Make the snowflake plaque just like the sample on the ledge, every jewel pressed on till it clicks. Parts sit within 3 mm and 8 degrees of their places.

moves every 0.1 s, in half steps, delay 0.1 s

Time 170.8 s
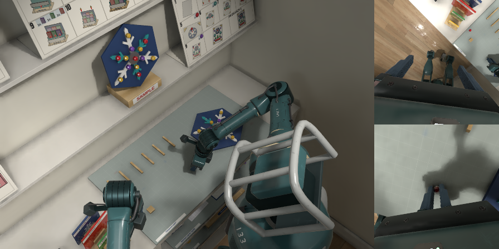C550 R501838472475597506524500597015e578754495 L457745360500600500526500596110e463718291

R501466502
R502456511
R506456526
R514468559
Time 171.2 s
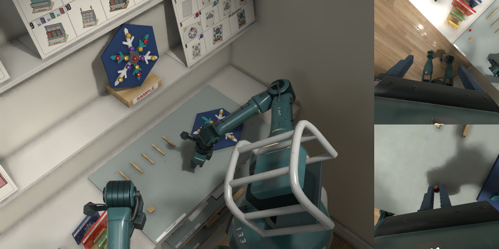C550 R501832473475597506524500597015e580750495 L457745360500600500526500596110e463718291

R523486591
R527498609
R528500618
R528498618
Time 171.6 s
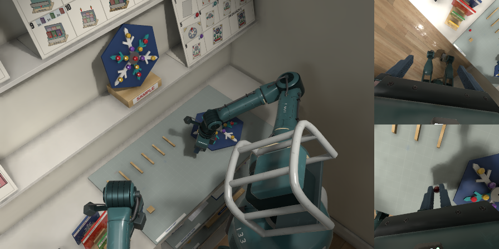C550 R505828490475597506524500597015e586741494 L457745360500600500526500596110e463718291

R529498617
R528500616
R528500611
R523500595
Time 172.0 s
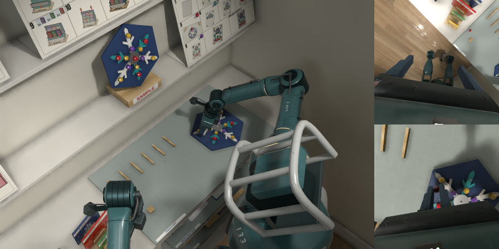C550 R510827513475597506525500597015e587737493 L457745360500600500526500596110e463718291

R521502578
R514506555
R508508533
R504508514
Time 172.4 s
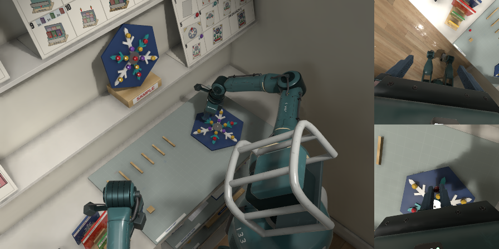C550 R515828533475597506524500597015e586741494 L457745360500600500526500596110e463718291

R501508506
R501506502
R500504500
hold
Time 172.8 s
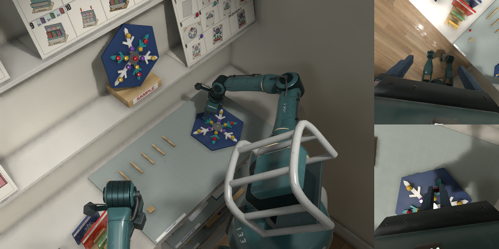C550 R516830535475597506524500597015e585742494 L457745360500600500526500596110e463718291

hold
hold
R500502500
R500506500
R501510502
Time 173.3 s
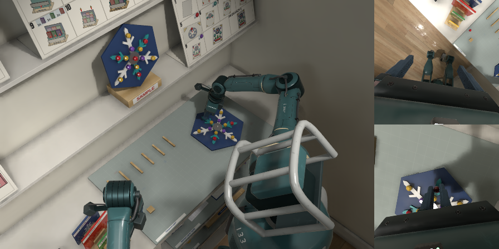C550 R515830535475597506524500597015e585742494 L457745360500600500526500596110e463718291

R501512502
R498512501
R498510501
R500510500
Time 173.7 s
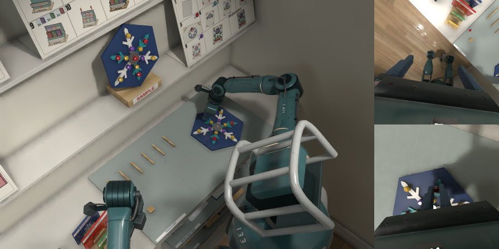C550 R515833535475597506524500597015e584743494 L457745360500600500526500596110e463718291

R500510500
R500510500
R500510500
hold
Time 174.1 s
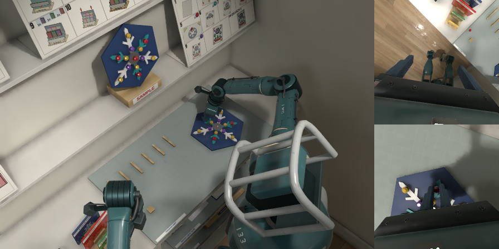C550 R515834535475597506524500597015e583745495 L457745360500600500526500596110e463718291

R500504500
R500500500
hold
hold
R500500500500498500515
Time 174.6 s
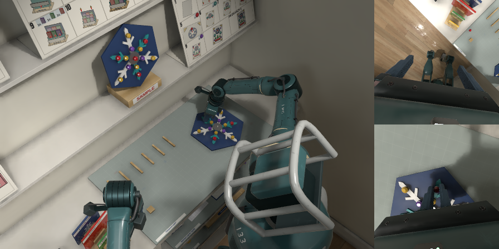C550 R516835535475597506524500597015e584745495 L457745360500600500526500596110e463718291

R500500500500498500506
hold
hold
hold
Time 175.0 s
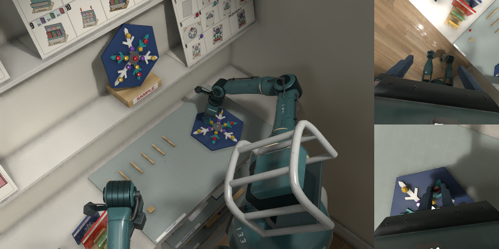C550 R516835535475597506524500597021e583745495 L457745360500600500526500596110e463718291

hold
R500488500
R499476498
R499468498
R496470493
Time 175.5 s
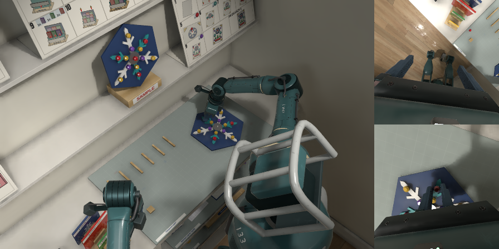C550 R516833535475597506524500597021e584743494 L457745360500600500526500596110e463718291

R482482473500496500500
R465492449500490500511
R449498421500484500500
R439500404500480500500
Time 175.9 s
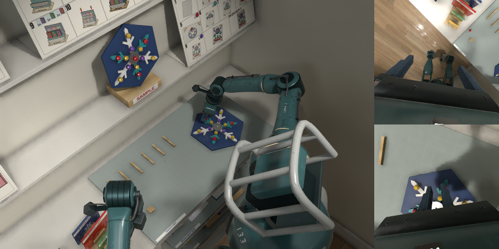C550 R512828529475597505520500598024e585741494 L457745360500600500526500596110e463718291

R434500395500480500500
R431500394498480501500
R432500396498480501500
R435502397500480500500e459544505
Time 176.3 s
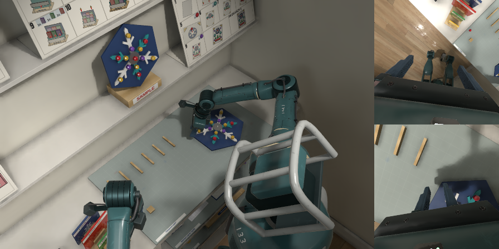C550 R498828508474597502506500600032e581747495 L457745360500600500526500596110e463718291

R434500395500480500500e446544504
R432498396500478500500e440548500
R434502395500478500500e434558495
R434502395500480500500e427558490
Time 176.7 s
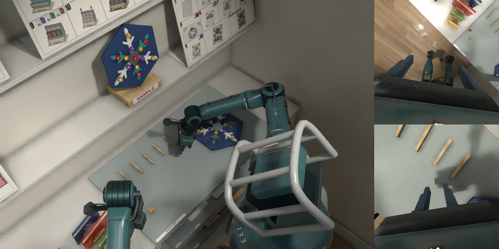C550 R484828485474597498490500600032e571757496 L457745360500600500526500596110e463718291

R434500395500480500500
R432500396500480500500
R434500395500480500500
R434500395500480500500
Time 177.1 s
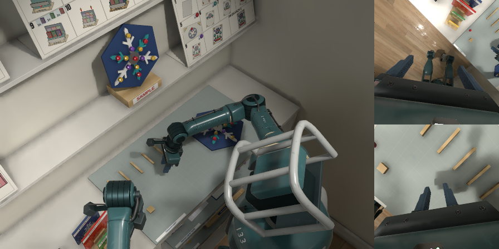C550 R470828463475597494476500597032e554769492 L457745360500600500526500596110e463718291

R434500395500480500500
R434500395498480501500
R435500397498480501500
R438502402500480500500e414512441
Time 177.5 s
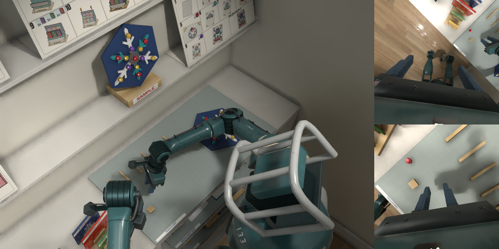C550 R456828440476597490461500592032e534777483 L457745360500600500526500596110e463718291

R446508416500484500500e429506447
R457514435500488500500
R475516461500492500500
R489516481
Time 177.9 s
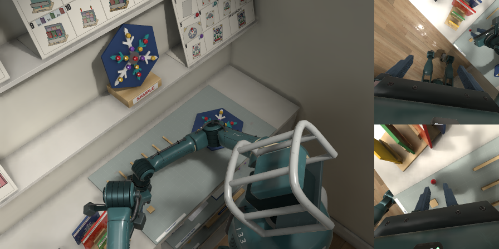C550 R444830422478597487450500587032e519779471 L457745360500600500526500596110e463718291

R496512493
hold
hold
hold
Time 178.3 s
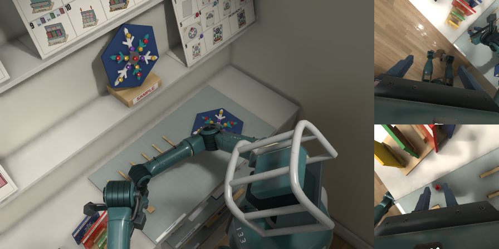C550 R443832419478597487449500586032e517780468 L457745360500600500526500596110e463718291

hold
hold
R501500502
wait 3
R498508501501498502500
R498516501499498503495
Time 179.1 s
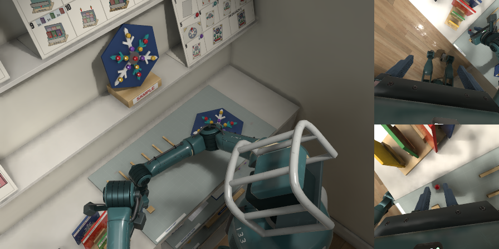C550 R443832419478597487449500586032e517780469 L457745360500600500526500596110e463718291

R499524503
R498524501500500500500
R500518500
R502512499
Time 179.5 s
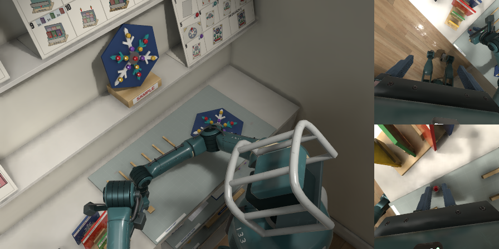C550 R442836420477596486448500586027e518782468 L457745360500600500526500596110e463718291

hold
R500502500
R498500501500500500473
hold
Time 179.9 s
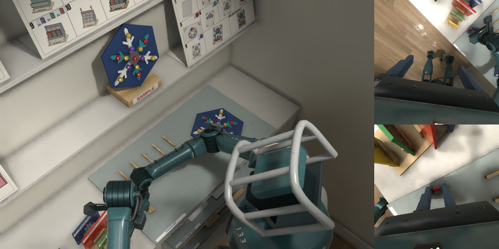C550 R443838420477596487448500586027e518783468 L457745360500600500526500596110e463718291

hold
hold
hold
hold
R500484500
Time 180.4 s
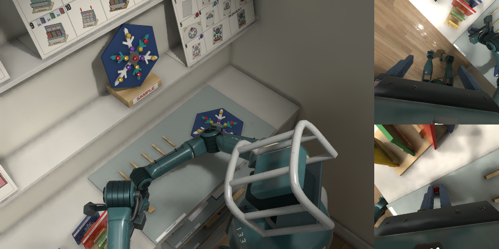C550 R443838420477596487448500586015e518783468 L457745360500600500526500596110e463718291

R503468501
R508456509500502500500
R519454521
R540466548500506500500
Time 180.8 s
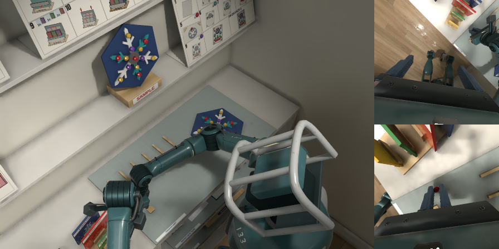C550 R443832421477596487449500586015e518781470 L457745360500600500526500596110e463718291

R561484573500510500500
R576498590499510498500
R579502595499510498500
R579502595500512500500e601464557
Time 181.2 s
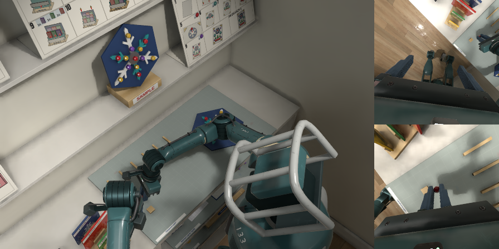C550 R455827435476596488454500589015e532778481 L457745360500600500526500596110e463718291

R579500595500512500500
R582500596499512498500
R580502597499512498500
R580500597500512500500
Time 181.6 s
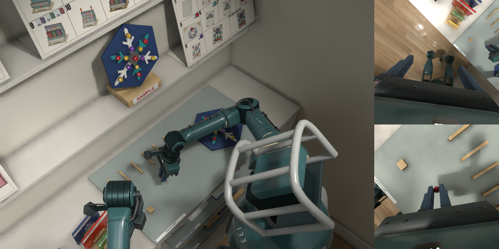C550 R470827453475596490461500592015e554769492 L457745360500600500526500596110e463718290

R580500597500510500500
R580500597500510500500
R580502597500512500500
R580502597500512500500
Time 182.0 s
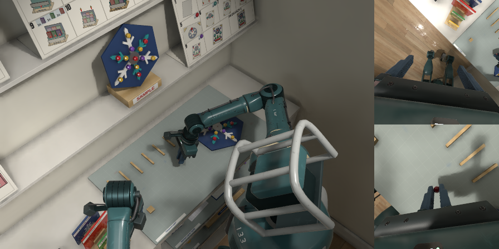C550 R489827476475596492470500595015e574755496 L457745360500600500526500596110e463718290

R580500597502512499500
R580500597502512499500
R579500595500512500500
R578500593500512500500e535460484
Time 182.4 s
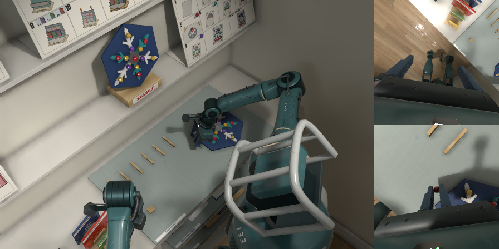C550 R504827495474596494477500597015e587739494 L457745360500600500526500596110e463718290

R576500590500512500500
R564500578500510500500
R555502565499506498500
R537504543499504498500
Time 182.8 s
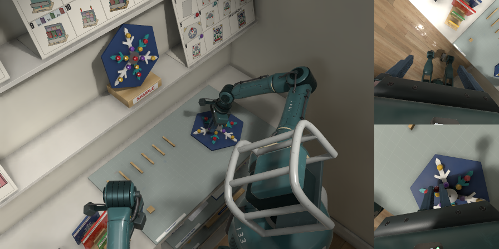C550 R522827516473596496487500599015e593732491 L457745360500600500526500596110e463718291

R522506526500504500500
R510506513
R503506505
hold
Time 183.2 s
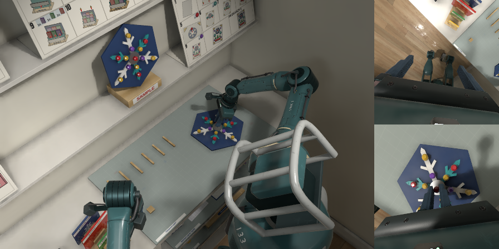C550 R527828523474596497489500599015e593732490 L457745360500600500526500596110e463718291

hold
hold
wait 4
R499500498
hold
